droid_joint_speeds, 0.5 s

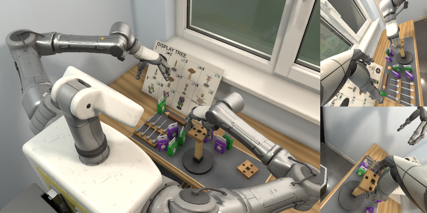R joints 58 37 -64 112 75 -59 -11, 539 34 221, -1 -1 -100, -1 100 -1, 61, tips 12 11 134, 26 88 135, 7 88 135, -12 47 60. L joints 51 85 -50 126 89 -50 3, 569 296 354, 0 0 -100, -64 77 0, 104, tips 9 10 133, 25 -112 135, 6 -113 135, -11 -113 131. Torso joints 865. Base. Camera -141 -380 1192, 51 47 -72, 63 -77 -5

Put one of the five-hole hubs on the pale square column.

[-0.04, 0.02, 0.00, 0.03, -0.07, 0.01, 0.08, 0.56, 0.000, 0.000, 0.000, 0.000, 0.000, 0.000, 0.000, 0.000, 0.000, 0.000, 0.000, 0.000, 0.00, 0.00, 0.00, 0.00, 0.00, 0.00, 0.00, 0.00, 0.000, 0.000, 0.000, 0.000, 0.000, 0.000, 0.000, 0.000, 0.000, 0.000, 0.000, 0.000, 0.000, 0.000, 0.000, 0.000]
